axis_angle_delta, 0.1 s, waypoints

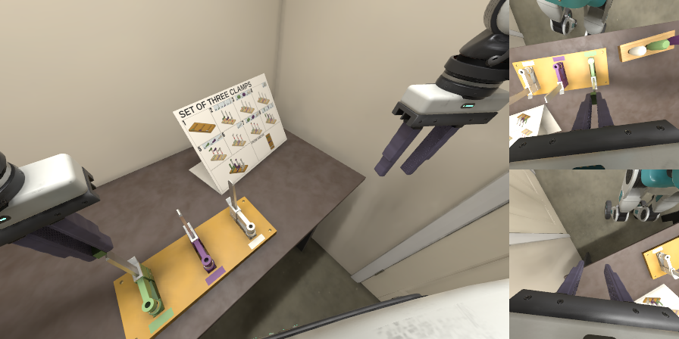R 339 -370 1068, 0 0 -100, 15 99 0, 50. L 310 208 1044, 11 5 -99, -44 90 0, 12. Base. Camera 149 -18 1336, 68 -15 -72, -22 -97 0

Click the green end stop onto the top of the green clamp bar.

right position: 0.0 0.0 0.0
left position: -0.2 0.0 -0.9; rotation: -0.71 0.52 -0.48 0.1; gripper: 0.0
base: 0.0 0.0 0.0
